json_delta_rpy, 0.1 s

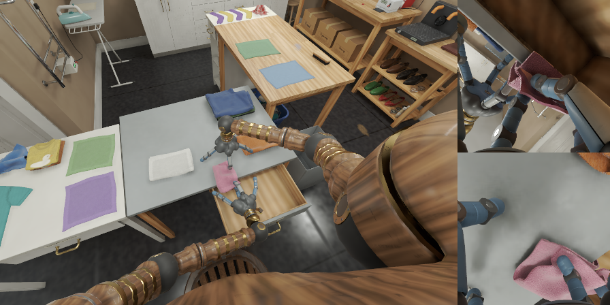R 666 -221 827, -1 0 -100, -99 14 1, 112, tips 0 -65 179, 146 0 157, 1 67 178, -146 0 157. L 485 -206 811, 95 0 -30, -30 0 -95, 2, tips 0 8 179, 116 0 177, -1 -14 181, -122 0 175. Base. Head -20 56. Camera 102 -27 1766, 52 -19 -83, -34 -94 0

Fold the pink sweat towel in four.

{"right": {"position": {"x": 2.3, "y": 0.0, "z": 0.2}}, "left": {"position": {"x": 2.4, "y": 0.1, "z": 2.0}, "grip": 0.00}}
